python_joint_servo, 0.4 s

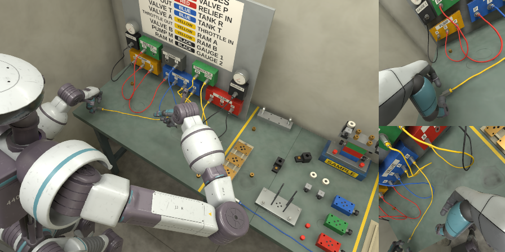R joints 63 55 -54 121 78 -68 123, 580 -74 969, -14 90 -41, 39 -33 -86, 15, tips 21 33 153, 23 83 155, 9 55 93. L joints 10 21 2 132 3 -86 31, 526 323 836, 4 1 -100, -93 -36 -4, 15, tips 24 -33 133, 26 -83 135, 9 -54 93. Torso joints 500. Base. Camera -68 -651 2067, 50 32 -80, 56 -83 2
right.servo_j([1.104, 0.954, -0.941, 2.103, 1.359, -1.189, 2.138])
right.gripper.move(0.015)
right.move_thumb(0.021, 0.033, 0.153)
right.move_index(0.023, 0.083, 0.155)
right.move_middle(0.009, 0.055, 0.093)
left.servo_j([0.183, 0.369, 0.031, 2.302, 0.052, -1.509, 0.537])
left.gripper.move(0.015)
left.move_thumb(0.024, -0.033, 0.133)
left.move_index(0.026, -0.083, 0.135)
left.move_middle(0.009, -0.054, 0.093)
torso.move(0.500)
base.move(0.000, 0.000, 0.000)

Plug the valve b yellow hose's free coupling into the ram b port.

right.servo_j([1.104, 0.953, -0.941, 2.103, 1.360, -1.189, 2.138])
right.gripper.move(0.016)
right.move_index(0.023, 0.084, 0.154)
right.move_middle(0.008, 0.055, 0.093)
left.servo_j([0.183, 0.371, 0.029, 2.285, 0.057, -1.490, 0.532])
left.move_thumb(0.024, -0.032, 0.133)
